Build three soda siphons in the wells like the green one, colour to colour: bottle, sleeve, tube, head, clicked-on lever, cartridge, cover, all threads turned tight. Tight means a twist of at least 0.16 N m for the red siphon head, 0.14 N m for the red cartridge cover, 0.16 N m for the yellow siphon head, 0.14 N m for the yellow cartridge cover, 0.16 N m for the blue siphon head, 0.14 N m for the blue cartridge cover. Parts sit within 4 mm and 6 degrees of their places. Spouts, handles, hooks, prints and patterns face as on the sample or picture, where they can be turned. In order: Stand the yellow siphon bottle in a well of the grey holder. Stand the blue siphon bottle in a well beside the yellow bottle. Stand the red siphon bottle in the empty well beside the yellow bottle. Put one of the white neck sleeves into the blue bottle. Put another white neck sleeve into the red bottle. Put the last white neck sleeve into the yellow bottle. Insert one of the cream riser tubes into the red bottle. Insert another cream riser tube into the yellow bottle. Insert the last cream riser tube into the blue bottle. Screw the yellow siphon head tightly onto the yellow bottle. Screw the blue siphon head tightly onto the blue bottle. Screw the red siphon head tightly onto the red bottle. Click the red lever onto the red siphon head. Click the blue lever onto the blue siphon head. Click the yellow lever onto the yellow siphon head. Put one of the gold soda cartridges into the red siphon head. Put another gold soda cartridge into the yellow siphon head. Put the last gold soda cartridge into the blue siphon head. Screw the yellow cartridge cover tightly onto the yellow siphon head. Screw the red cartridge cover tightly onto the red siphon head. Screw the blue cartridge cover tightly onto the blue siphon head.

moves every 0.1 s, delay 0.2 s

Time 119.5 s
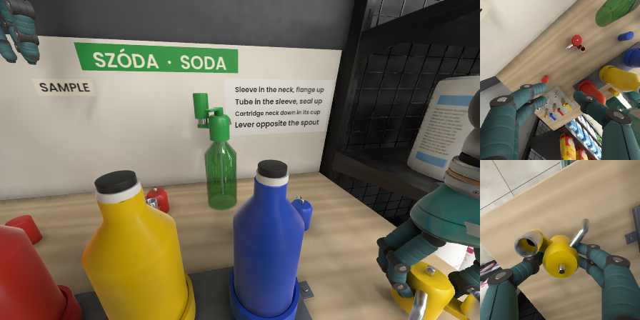C522 R561552288500600500402500520041t500471645i512528646m488529646e618454261 L413481327500600500587500451040t500529645i512472646m488472646e388424257

R491450499500494500500
R486451499499492500500
R481453499499490500500
R476456499500487500500e487479505
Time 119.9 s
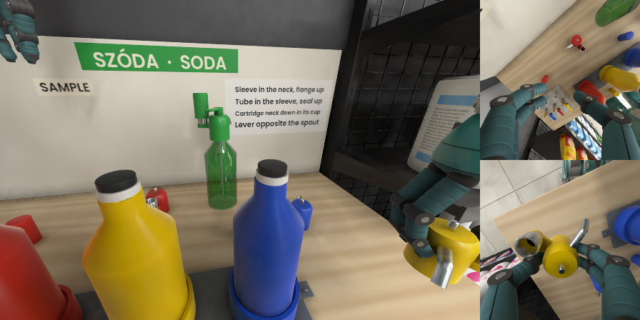C522 R557533287500600500401500513041t500471645i512528646m488529646e619444257 L413481327500600500587500451040t500529645i512472646m488472646e388424257

R472458499500484500500
R467461499500482500500
R464465498500480500500
R461469498500478500500
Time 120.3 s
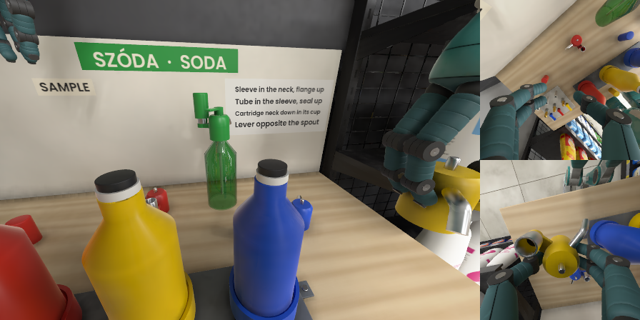C522 R545515287500600500400500490041t500471645i512528646m488529646e613435260 L413481327500600500587500451040t500529645i512472646m488472646e388424257

R458472499500477500500
R456476499500475500500e464486521
R454478498500474500500e461487520
R452481498500474500500e459491520
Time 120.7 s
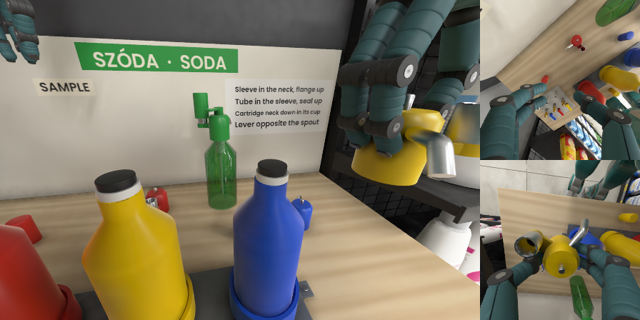C522 R528503286500600500410500457041t500471645i512528646m488529646e599429269 L413481327500600500587500451040t500529645i512472646m488472646e388424257

R452483498500473500500e458493518
R452486498500473500500e457496517
R451487498500473501500e455499515
R450488498500472501500e454500512
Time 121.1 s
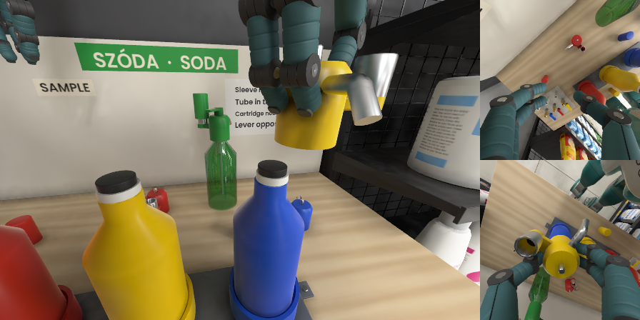C522 R507495285501600500434500425041t500471645i512528646m488529646e581426277 L413481327500600500587500451040t500529645i512472646m488472646e389424257

R451489498501472501500e453500509
R450492498500472501500e452504508
R450496498500472500500e451507506
R451499498501473501500e453507502
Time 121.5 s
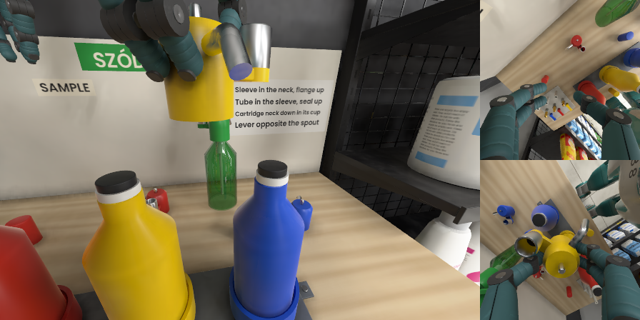C522 R486491285500600499470499405041t500471645i512528646m488529646e560427281 L413481328500600500587500451040t500529645i512472646m488472646e388424257

R456506498501476501500e457511501
R468513499500483501500e469513501
R481517499500489500500
R492513500
